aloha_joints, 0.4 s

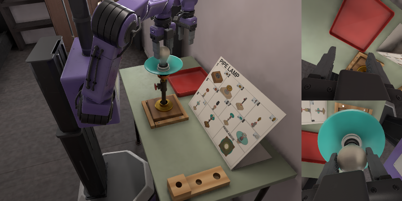R joints 162 7 60 98 9 -94 151, 340 35 1104, 0 0 -100, -88 -48 0, 58. L joints 130 53 66 96 73 120 -152, 500 270 1041, 0 0 -100, 48 -88 0, 65. Torso joints 665. Base. Camera 209 -781 1545, 6 76 -65, 99 -12 -5
[2.267, 0.922, 1.160, 1.674, 1.282, 2.088, -2.656, 0.69, 2.823, 0.117, 1.042, 1.719, 0.155, -1.638, 2.640, 0.61, 0.665, 0.000, 0.000, 0.000]

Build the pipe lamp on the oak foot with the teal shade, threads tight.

[2.267, 0.922, 1.160, 1.674, 1.282, 2.088, -2.655, 0.69, 2.870, 0.089, 0.996, 1.718, 0.205, -1.619, 2.761, 0.53, 0.665, 0.000, 0.000, 0.000]
